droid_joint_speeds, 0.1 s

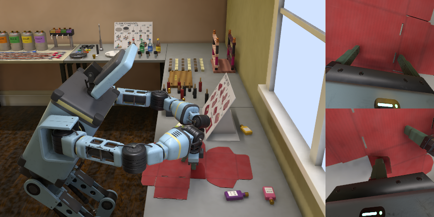R joints 121 21 -90 71 99 -77 48, 620 -77 52, 0 26 -96, -1 96 26, 0. L joints 116 11 -89 56 -78 102 -134, 563 94 18, -40 0 -92, -1 100 0, 110. Torso joints 317. Base. Camera 674 -1495 1010, -12 90 -42, 99 13 -2

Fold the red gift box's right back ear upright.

[0.36, 0.15, -0.20, 0.82, -0.30, -0.34, 0.79, 1.00, 0.00, 0.00, 0.00, 0.00, 0.00, 0.00, 0.00, 0.00, 0.001, 0.000, 0.000, 0.00]
